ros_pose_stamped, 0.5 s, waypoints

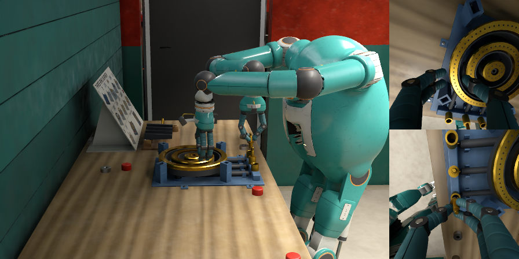R 343 58 105, 1 1 -100, 94 -34 1, 1, tips 0 -9 146, 12 12 147, -12 6 146. L 571 162 102, 2 -8 -100, -9 -99 8, 29, tips 0 24 146, 12 -23 147, -12 -23 146. Base. Camera 1129 1587 628, -34 -90 -28, -94 35 0
right_pose: {position: {x: 0.3429, y: 0.0579, z: 0.1048}, orientation: {x: 0.820, y: 0.572, z: 0.005, w: 0.000}}
right_gripper: {position: 0.0011}
right_thumb: {thumb_x: 0.0000, thumb_y: -0.0094, thumb_z: 0.1456}
right_index: {index_x: 0.0115, index_y: 0.0118, index_z: 0.1471}
right_middle: {middle_x: -0.0115, middle_y: 0.0060, middle_z: 0.1458}
left_pose: {position: {x: 0.5709, y: 0.1618, z: 0.1020}, orientation: {x: 0.998, y: -0.043, z: 0.009, w: 0.040}}
left_gripper: {position: 0.0293}
left_thumb: {thumb_x: 0.0000, thumb_y: 0.0238, thumb_z: 0.1455}
left_index: {index_x: 0.0115, index_y: -0.0226, index_z: 0.1468}
left_middle: {middle_x: -0.0115, middle_y: -0.0227, middle_z: 0.1464}
base: {forward: 0.0000, left: 0.0000, turn_left: 0.000}

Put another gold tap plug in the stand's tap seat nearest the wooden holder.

right_pose: {position: {x: 0.3440, y: 0.0581, z: 0.0959}, orientation: {x: 0.820, y: 0.572, z: 0.006, w: 0.015}}
right_gripper: {position: 0.0000}
right_thumb: {thumb_x: 0.0000, thumb_y: -0.0060, thumb_z: 0.1444}
right_index: {index_x: 0.0115, index_y: 0.0060, index_z: 0.1451}
right_middle: {middle_x: -0.0115, middle_y: 0.0064, middle_z: 0.1457}
left_pose: {position: {x: 0.5707, y: 0.1619, z: 0.1022}, orientation: {x: 0.998, y: -0.043, z: 0.009, w: 0.040}}
left_gripper: {position: 0.0296}
left_thumb: {thumb_x: 0.0000, thumb_y: 0.0242, thumb_z: 0.1456}
left_index: {index_x: 0.0115, index_y: -0.0227, index_z: 0.1468}
left_middle: {middle_x: -0.0115, middle_y: -0.0224, middle_z: 0.1464}
